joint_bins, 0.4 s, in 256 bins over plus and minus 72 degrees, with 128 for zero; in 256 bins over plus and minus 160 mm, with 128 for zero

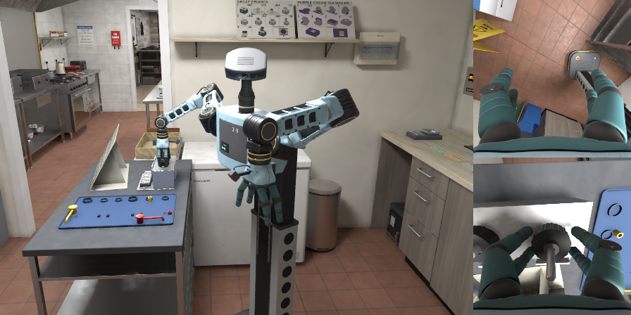R joints 62 130 -97 99 105 -59 -96, 136 -643 142, 1 0 -100, 50 86 1, 55, tips 19 -36 131, 19 36 131, -19 36 131, -19 -36 131. L joints 20 129 -21 106 -54 84 -90, 345 478 367, 0 0 -100, 0 -100 0, 112, tips 19 66 131, 19 -66 131, -19 -66 131, -19 66 131. Torso joints 833. Base. Camera 916 1228 820, -53 -79 -31, -83 55 1

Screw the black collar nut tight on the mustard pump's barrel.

130 128 128 128 126 126 90 128 128 128 128 128 128 128 128 128 128 128 128 128 128 128 128 128 128 128 128 255 128 128 128 128 128 128 128 128 128 128 128 128 128 128 128 128
